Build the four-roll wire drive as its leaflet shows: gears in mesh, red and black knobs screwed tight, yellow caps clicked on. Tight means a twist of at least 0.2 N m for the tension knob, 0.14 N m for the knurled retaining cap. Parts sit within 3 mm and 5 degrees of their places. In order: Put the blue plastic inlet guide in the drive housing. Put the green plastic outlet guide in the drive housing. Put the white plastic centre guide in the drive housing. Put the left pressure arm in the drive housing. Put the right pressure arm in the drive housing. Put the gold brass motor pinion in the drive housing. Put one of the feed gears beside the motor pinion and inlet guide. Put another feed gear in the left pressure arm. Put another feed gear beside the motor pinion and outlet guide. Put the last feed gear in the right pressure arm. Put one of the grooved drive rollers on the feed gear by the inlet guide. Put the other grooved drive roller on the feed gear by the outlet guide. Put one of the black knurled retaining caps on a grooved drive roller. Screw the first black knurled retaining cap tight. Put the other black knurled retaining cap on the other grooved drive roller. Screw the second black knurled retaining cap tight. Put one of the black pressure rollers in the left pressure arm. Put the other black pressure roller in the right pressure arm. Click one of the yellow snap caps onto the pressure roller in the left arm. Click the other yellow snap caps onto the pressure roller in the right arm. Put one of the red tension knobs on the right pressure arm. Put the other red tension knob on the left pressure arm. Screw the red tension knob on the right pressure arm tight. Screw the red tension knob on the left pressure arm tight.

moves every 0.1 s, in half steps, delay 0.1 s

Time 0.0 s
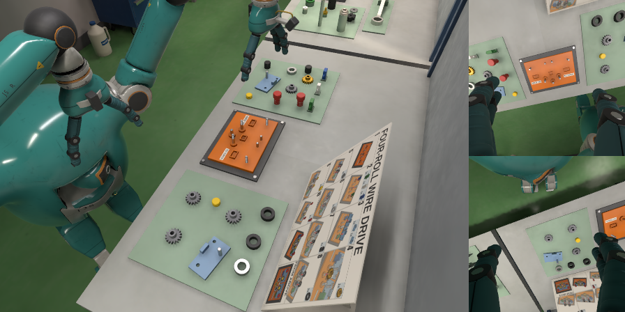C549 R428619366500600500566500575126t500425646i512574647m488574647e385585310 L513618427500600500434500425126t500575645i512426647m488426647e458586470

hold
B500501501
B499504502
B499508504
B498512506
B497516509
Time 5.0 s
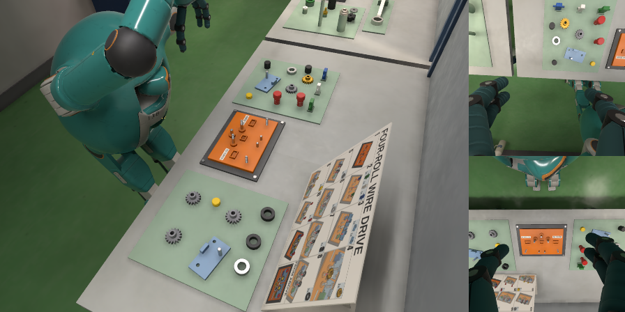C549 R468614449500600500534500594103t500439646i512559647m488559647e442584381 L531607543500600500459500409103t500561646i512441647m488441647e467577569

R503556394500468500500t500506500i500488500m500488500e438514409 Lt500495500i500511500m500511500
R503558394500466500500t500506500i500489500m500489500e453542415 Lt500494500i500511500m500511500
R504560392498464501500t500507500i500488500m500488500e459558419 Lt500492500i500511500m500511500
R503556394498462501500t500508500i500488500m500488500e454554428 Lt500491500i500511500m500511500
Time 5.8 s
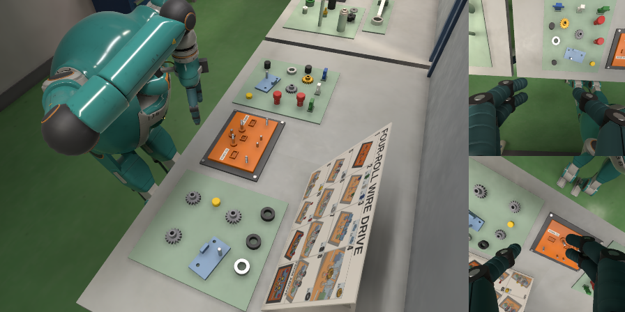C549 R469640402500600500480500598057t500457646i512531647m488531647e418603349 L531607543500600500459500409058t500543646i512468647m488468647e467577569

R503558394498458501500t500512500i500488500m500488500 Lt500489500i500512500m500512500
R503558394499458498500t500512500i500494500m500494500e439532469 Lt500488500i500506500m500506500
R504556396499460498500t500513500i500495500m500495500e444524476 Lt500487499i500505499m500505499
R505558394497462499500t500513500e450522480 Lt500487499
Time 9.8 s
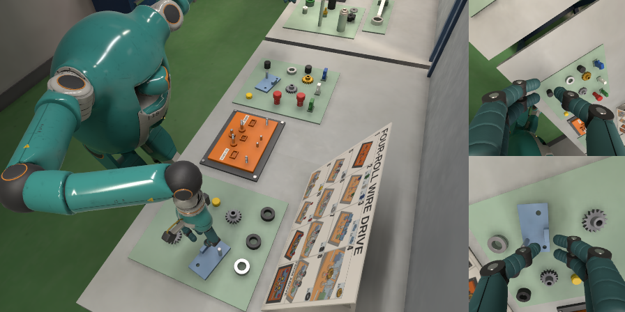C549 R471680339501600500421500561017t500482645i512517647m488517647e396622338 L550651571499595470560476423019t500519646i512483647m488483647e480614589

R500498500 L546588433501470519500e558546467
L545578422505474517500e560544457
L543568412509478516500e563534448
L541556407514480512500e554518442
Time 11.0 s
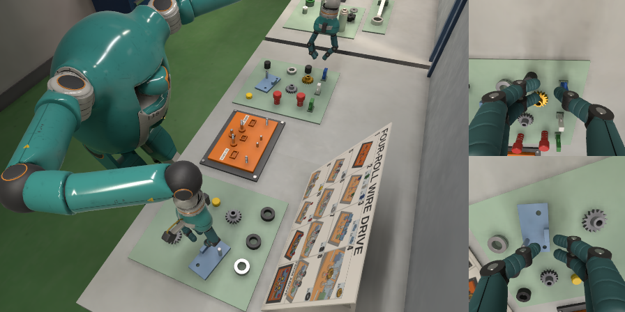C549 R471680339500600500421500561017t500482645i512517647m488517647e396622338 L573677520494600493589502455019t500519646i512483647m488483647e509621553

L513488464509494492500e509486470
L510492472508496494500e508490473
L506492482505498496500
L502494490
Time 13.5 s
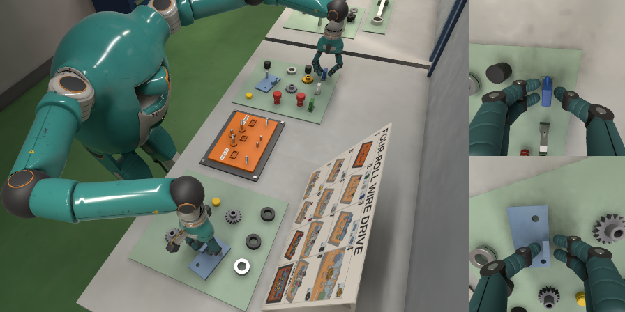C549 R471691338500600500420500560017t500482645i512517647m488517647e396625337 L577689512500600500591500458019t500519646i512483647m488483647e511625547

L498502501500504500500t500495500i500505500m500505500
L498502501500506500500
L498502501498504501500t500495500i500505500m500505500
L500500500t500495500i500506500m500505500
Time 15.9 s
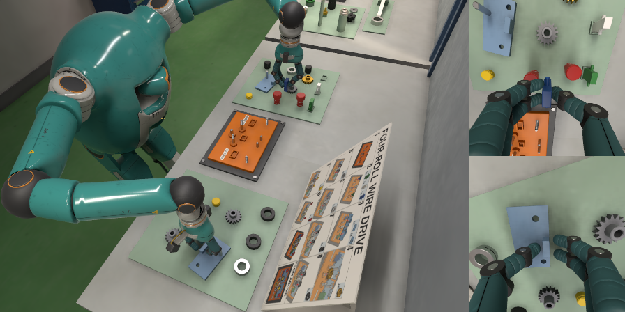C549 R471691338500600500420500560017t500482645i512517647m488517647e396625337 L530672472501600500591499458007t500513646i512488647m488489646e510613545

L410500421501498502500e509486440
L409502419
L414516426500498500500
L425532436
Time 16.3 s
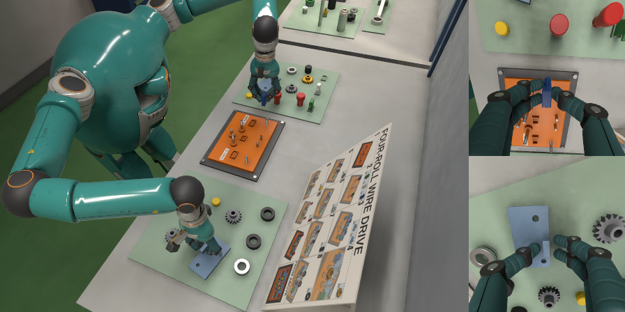C549 R471691338500600500420500560017t500482645i512517647m488517647e396625337 L510674455501600501591500459007t500513646i512488647m488489646e512612530

L455542460
L483544485
L497530499
hold
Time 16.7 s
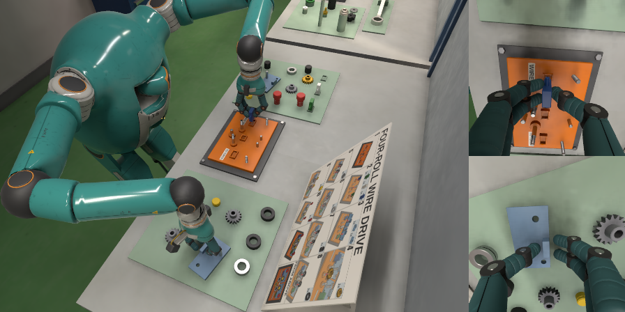C549 R471691338500600500420500560017t500482645i512517647m488517647e396625337 L504682450500600500591500459007t500513646i512488647m488489646e513616524

L500500500
hold
hold
L503502501500504504500
L503504503500508506500
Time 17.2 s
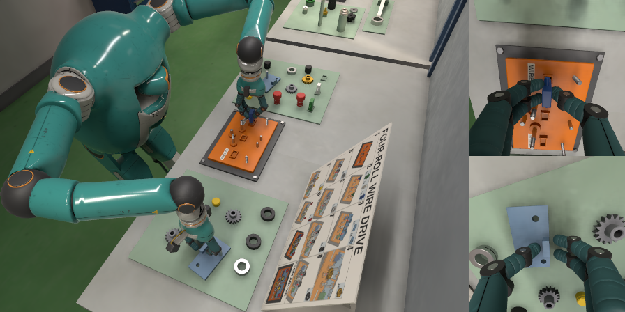C549 R471691338500600500420500560017t500482645i512517647m488517647e396625337 L504682450499600500591501458007t500513646i512488647m488489646e513616524

L503508501
L499508498
L499508498
L499506498
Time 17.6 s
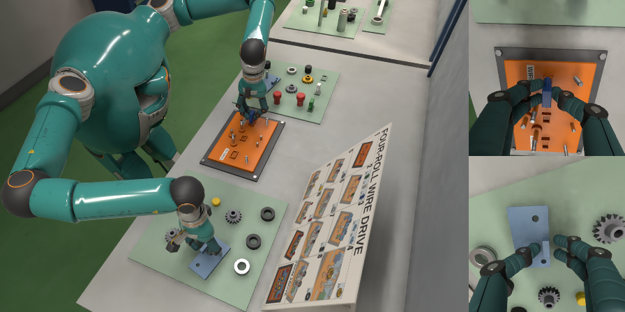C549 R471691338500600500420500560017t500482645i512517647m488517647e396625337 L504684450498600501590502456007t500513646i512488647m488489646e513617524

L500506500
L500506500
L500508500
L500510500
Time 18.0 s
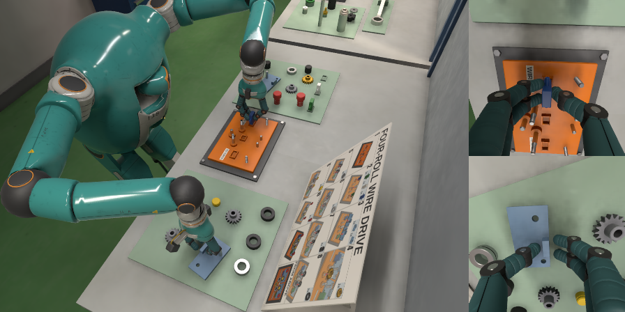C549 R471691338500600500420500560017t500482645i512517647m488517647e396625337 L504685450498600501590502456007t500512645i512488647m488489646e513618524

hold
hold
hold
Lt500494497i500505498m500504498
L500498500t500499500i500501500m500501500
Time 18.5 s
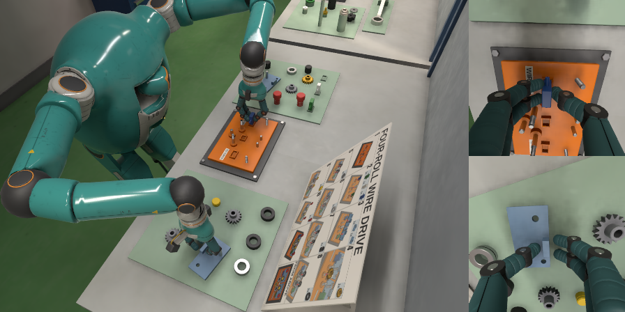C549 R471691338500600500420500560017t500482645i512517647m488517647e396625337 L504686450498600501590502456007t500513645i512488647m488488646e513618524

Lt500501500i500498500m500499500
L500496500t500503500i500497500m500497500
L500484500t500504500i500496500m500496500
L501466502t500507500i500493500m500493500
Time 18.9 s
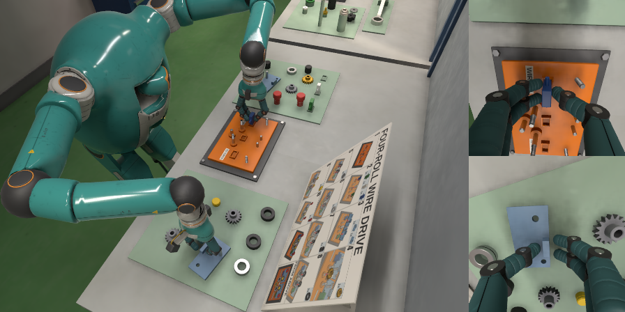C549 R471691338500600500420500560017t500482645i512517647m488517647e396625337 L504684450498600501590502456014t500516646i512485647m488486646e513618524

L506440504500496500500
L519424509500492500500
L548436527500480500500
L580460546502466499500
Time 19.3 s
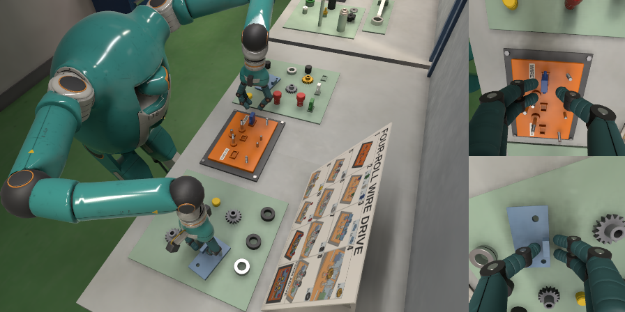C549 R470691338501600500420500560017t500482645i512517647m488517647e396625337 L509670453498600500593502463025t500521646i512479647m488480647e512611528

L597482555502456499500e493488546
L602494557499452498500
L602500557501450497500
L598502558501452497500
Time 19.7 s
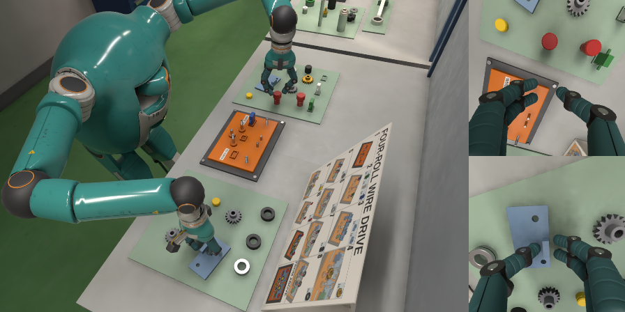C549 R471691338501600500420501560017t500482645i512517647m488517647e396626337 L534668466499600500600501502025t500522646i512479647m488480647e511611537

L595512555501460497500
L585522547501470497500
L554536529501484497500
L520540511499494498500
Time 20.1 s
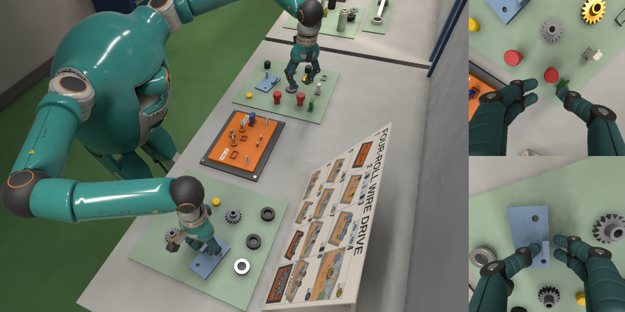C549 R471691338500600500420500560017t500482645i512517647m488517647e396626337 L549673474499600500598501520025t500522646i512479647m488480647e511614539

L503526503
L500508500
hold
hold
hold
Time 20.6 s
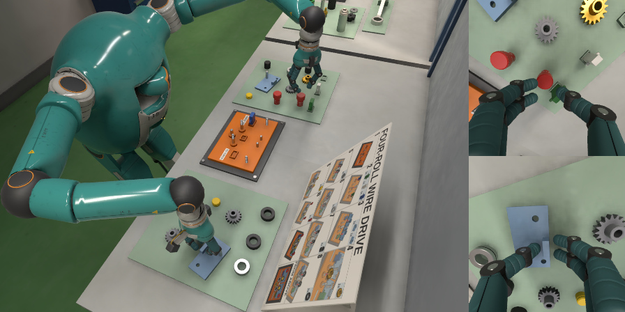C549 R471691338500600500420500560017t500482645i512517647m488517647e396626337 L549676475500600500598500521025t500522646i512479647m488480647e511616540

L496518502t500503500i500497500m500496500
L494536502t500506500i500494500m500494500
L496546502
L500540500
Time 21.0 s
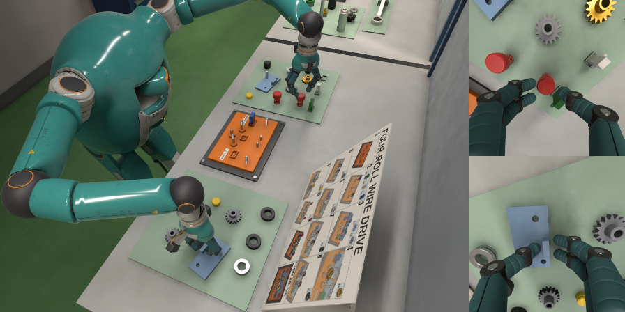C549 R471691338500600500420500560017t500482645i512517647m488517647e396626337 L548682475500600500598500521034t500526646i512475647m488475647e512618541

L499526498
hold
hold
hold
L501502502502502499500t500494500i500506500m500505500
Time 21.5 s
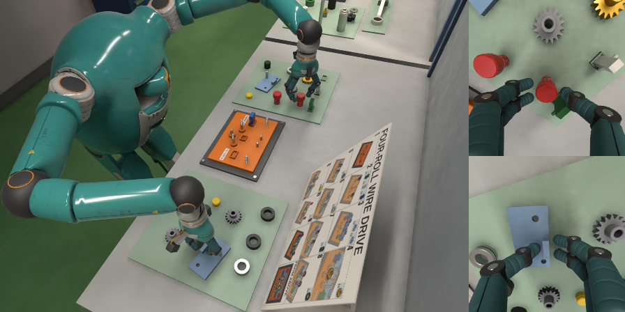C549 R471691338500600500420500560017t500482645i512517647m488517647e396626337 L548686475500600500598500521037t500528646i512473647m488474647e512620540

hold
L499502498500500500500t500494500i500506500m500505500
L499500498t500494500i500506500m500505500
Lt500494500i500506500m500505500
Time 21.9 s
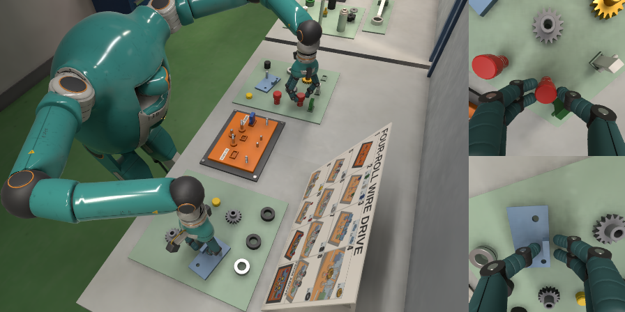C549 R471691338500600500420500560017t500482645i512517647m488517647e396626337 L548686475500600500598500520024t500521646i512480647m488479647e512620540

Lt500499499i500502499m500505500
Lt500495498i500504498m500503499
Lt500490496i500507497m500505498
Lt500486495i500509497m500507497
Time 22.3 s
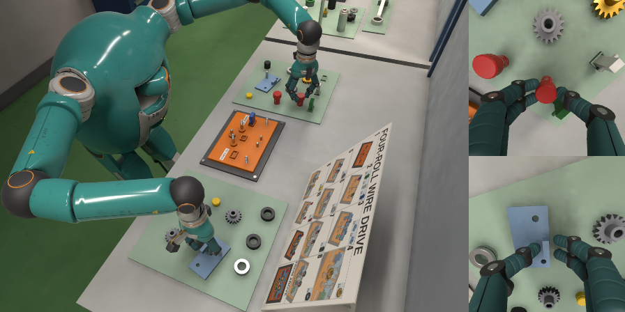C549 R471691338500600500420500560017t500482645i512517647m488517647e396626337 L548686475500600500598500520021t500520646i512481647m488481647e512620540

L501498502
L502488510t500488496m500508497
L506482519i500509497
L511492530
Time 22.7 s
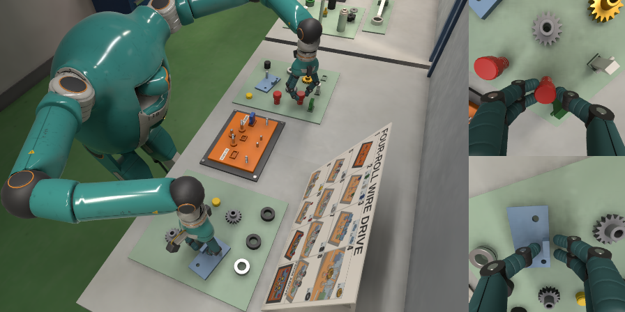C549 R471691338500600500420500560017t500482645i512517647m488517647e396626337 L549684477500600500598500521021t500519645i512481647m488481646e512619542

L511506537
L509514527
L504514509
hold
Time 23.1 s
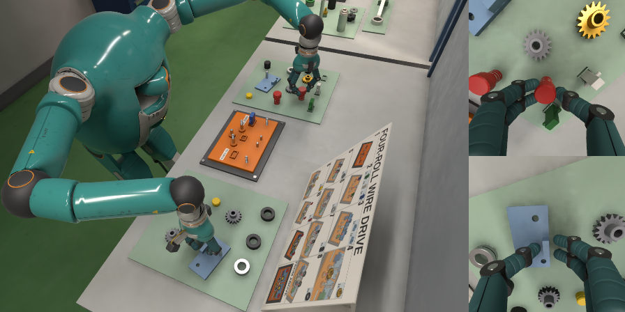C549 R471691338500600500420500560017t500482645i512517647m488517647e396626337 L551686482500600500598500520021t500519645i512481647m488481646e511620545

L500502500
hold
hold
Lt500494498i500505499m500504499
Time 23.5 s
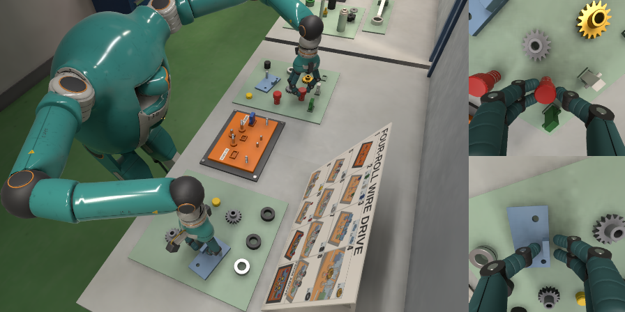C549 R471691338500600500420500560017t500482645i512517647m488517647e396626337 L551686482500600500598500520022t500520646i512481647m488480647e511620545

L500500500t500499500i500501500m500500501
L500498500t500501500i500498500m500498500
L500496500t500503500i500497500m500497500
L500480500t500504500i500496500m500496500
L501458497500504500500t500507500i500494500m500494500e497478497
L505432485500526500500m500496500e499466481
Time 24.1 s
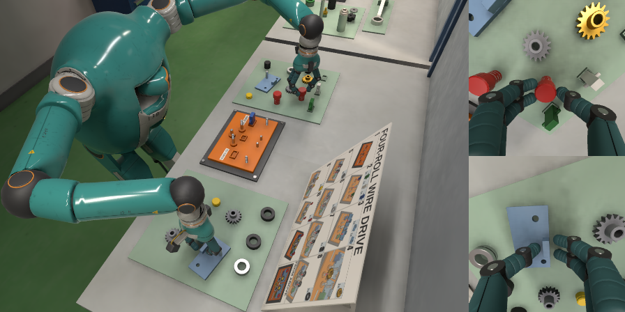C549 R471691338500600500420500560017t500482645i512517647m488517647e396625337 L551683482500600500598500520029t500523646i512477647m488477647e511618545

L512420467500550500500
L525456442500574500500
L532504428501586502500
L523540447501560502500
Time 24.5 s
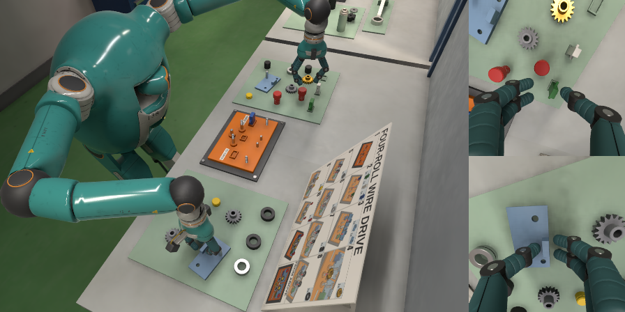C549 R470691338500600500420500560017t500482645i512517647m488517647e396625337 L555672473500600500597500477037t500528646i512473647m488474647e513616532

L510550478
L503534497499504498500
L500510500
hold
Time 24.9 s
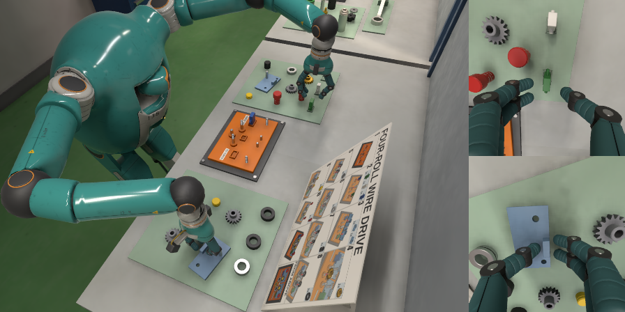C549 R471691338500600500420500560017t500482645i512517647m488517647e396625337 L557679468500600500592500460037t500528646i512473647m488474647e513619529

hold
Lt500495500i500505500m500505500
Lt500494500i500506500m500506500
Lt500494500i500506500
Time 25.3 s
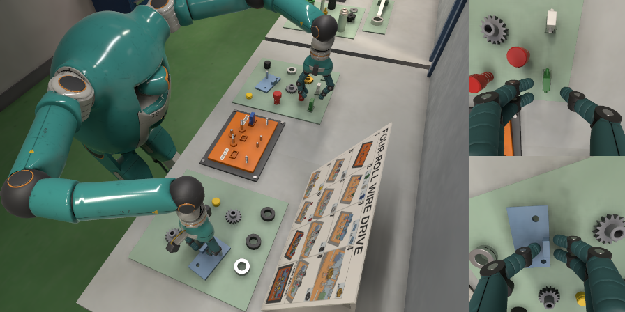C549 R471691338500600500420500560017t500482645i512517647m488517647e396625337 L557679468500600500592500460033t500526646i512475647m488476647e513619529

Lt500494500i500506500m500505500
Lt500496499i500504499m500503499
Lt500498500m500503500
L500504500t500499500i500501500
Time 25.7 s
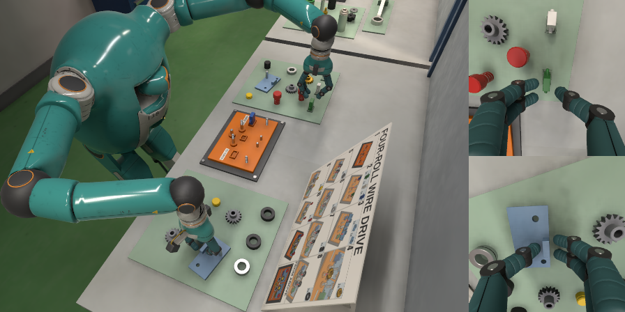C549 R471691338500600500420500560017t500482645i512517647m488517647e396625337 L557679468500600500592500460020t500519645i512482647m488481646e513619529

L498518501
L496536502
L499544503500498500500
L500542500
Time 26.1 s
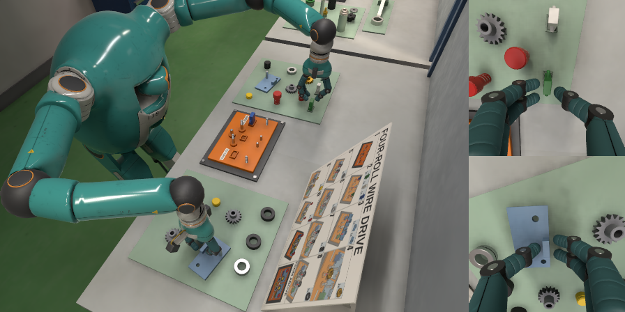C549 R471691338500600500420500560017t500482645i512517647m488517647e396625337 L557684468500600500592500460019t500519646i512482647m488483647e514622530

L500526500
hold
hold
L500502500500506500500t500495500i500505500m500505500
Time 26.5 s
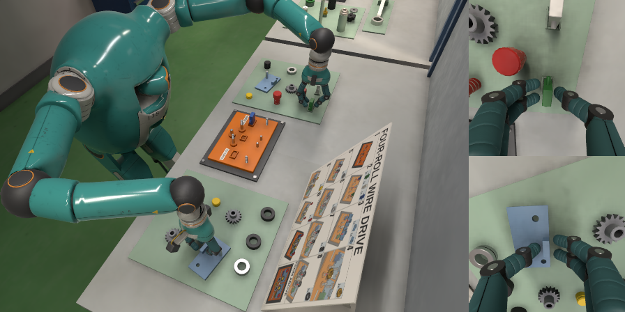C549 R471691338500600500420500560017t500482645i512517647m488517647e396625337 L557689468500600500592500461019t500518646i512482647m488483647e514624529

L500502500500512500500
L500502500500510500500t500494500i500506500m500506500
Lt500494500i500506500m500506500
Lt500499500i500501500m500503500
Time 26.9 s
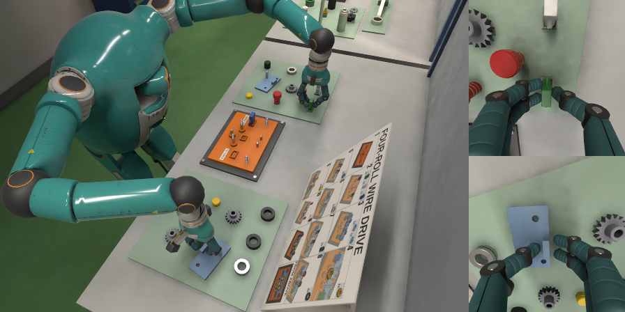C549 R471691338500600500420500560017t500482645i512517647m488517647e396625337 L557689468500600500589500455010t500514646i512487647m488487647e514624529

Lt500495497i500504498m500504498
Lt500490495i500507496m500507496
Lt500486494i500509496m500509496
hold
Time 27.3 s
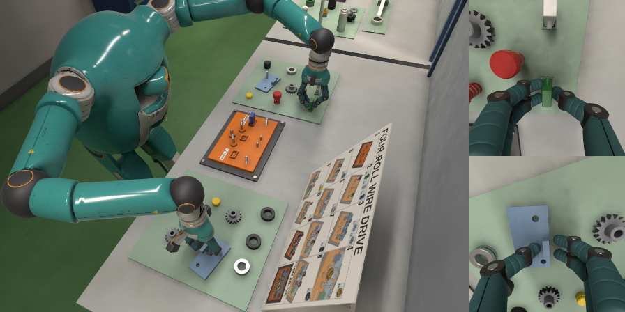C549 R471691338500600500420500560017t500482645i512517647m488517647e396625337 L557689468500600500589500455007t500513645i512488646m488489647e514624529

L500496500t500488495
L500480500
L498458496
L486434488
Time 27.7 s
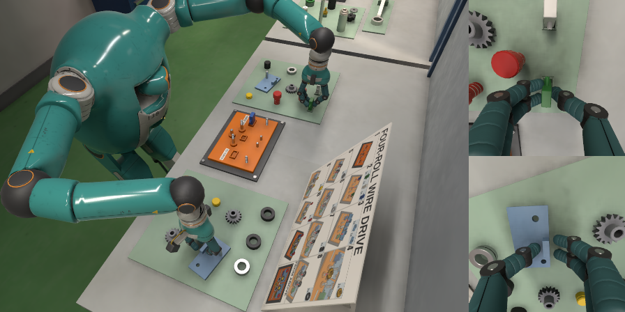C549 R471691338500600500420500560017t500482645i512517647m488517647e396625337 L557686468500600500589500455007t500512645i512488646m488488647e514622529

L470420476
L441440453
L415470432500498500500
L403490424e498482468
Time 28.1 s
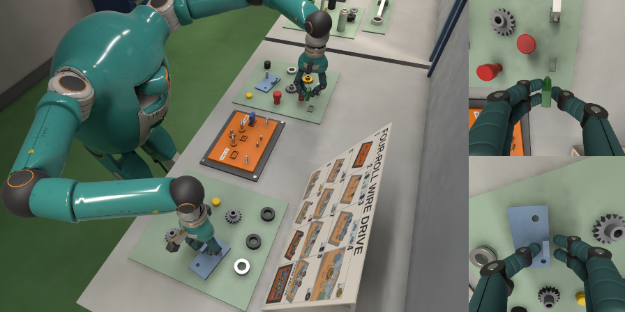C549 R471691338500600500420500560017t500482645i512517647m488517647e396625337 L547673461500600500590500455007t500512645i512488646m488489647e513616527

L401496420500498500500
L401500420
L402500422500498500500
L402500422
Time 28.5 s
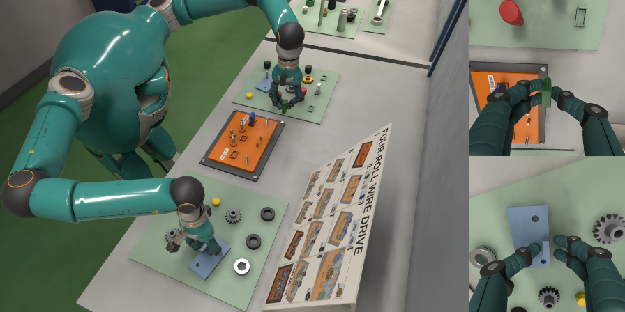C549 R471691338500600500420500560017t500482645i512517647m488517647e396625337 L525672444501600500590499457007t500512645i512488646m488489647e512613516

L401500420499498503500
L400500423499498503500
L402502422500498500500
L406514427500498500500
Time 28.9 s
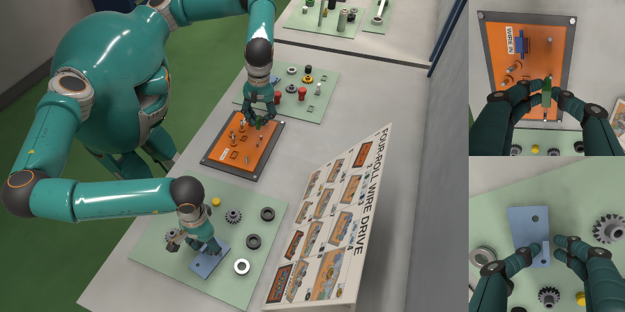C549 R471691338500600500420500560017t500482645i512517647m488517647e396625337 L503672427500600500591500458007t500512645i512488646m488489647e508613499

L418528435
L449540461
L480546484e495516483
L497532499
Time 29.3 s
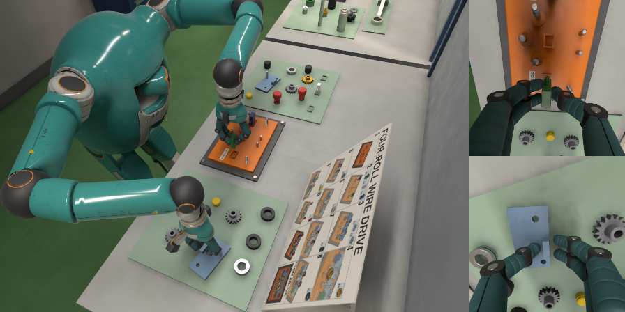C549 R470691338500600500420500560017t500482645i512517647m488517647e396625337 L489679416500600501591500459007t500512645i512488646m488489647e504616489

hold
hold
hold
L502502499
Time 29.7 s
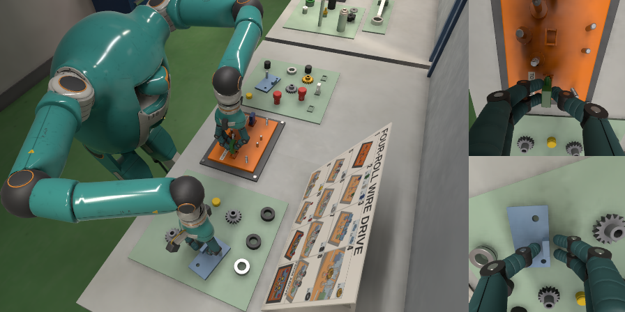C549 R471691338500600500420500560017t500482645i512517647m488517647e396625337 L488682416500600500591500459007t500512645i512488646m488489647e504616489

L502506499499504503500
L502508499500506506500
L502508499
L499508498501502502500
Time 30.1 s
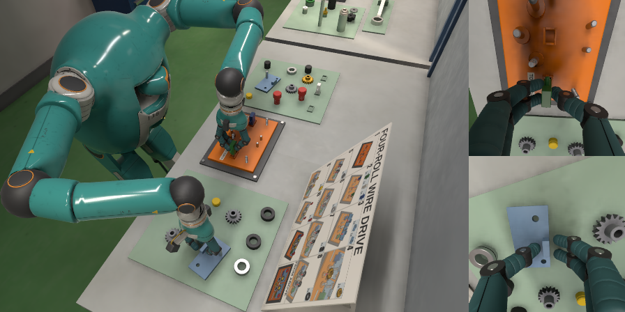C549 R471691338500600500420500560017t500482645i512517647m488517647e396625337 L489683416497600500590503456007t500512645i512488646m488489647e505618489

L499508498
L499506498
L500506500
L500506500
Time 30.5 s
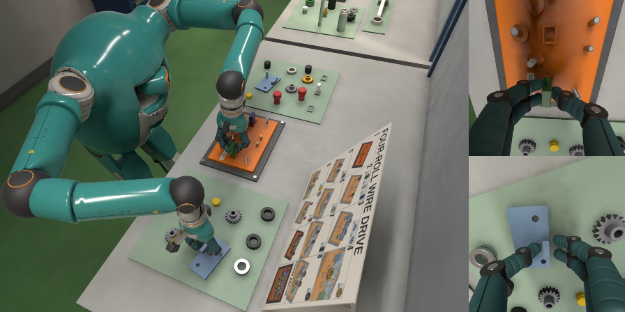C549 R471691338500600500420500560017t500482645i512517647m488517647e396625337 L489685415497600501590503456007t500512645i512488646m488489647e505619488

L500508500
L500508500
hold
hold
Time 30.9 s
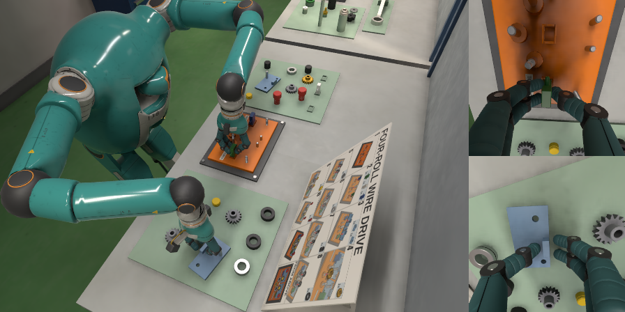C549 R471691338500600500420500560017t500482645i512517647m488517647e396625337 L489686415497600501590503456007t500512645i512488646m488489647e505619488

hold
Lt500494497i500504498m500505498
L501498502t500499500i500501500m500501500
Lt500501500i500499500m500498500
L500496500t500503500i500497500m500497500
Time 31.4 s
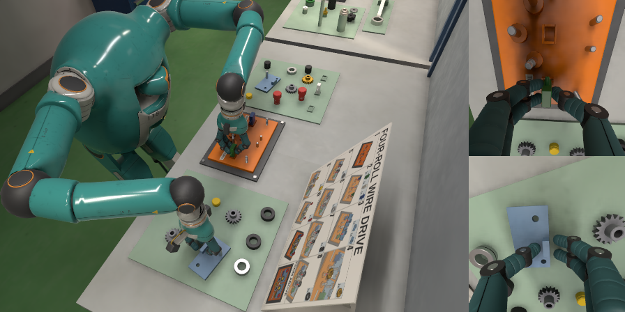C549 R471691338500600500420500560017t500482645i512517647m488517647e396625337 L489686416497600501590503456010t500514646i512487647m488487647e505619489

L500482500t500504500i500496500m500496500
L501464502i500496500m500496500
L510438509i500498500
L523424523t500501500i500499500
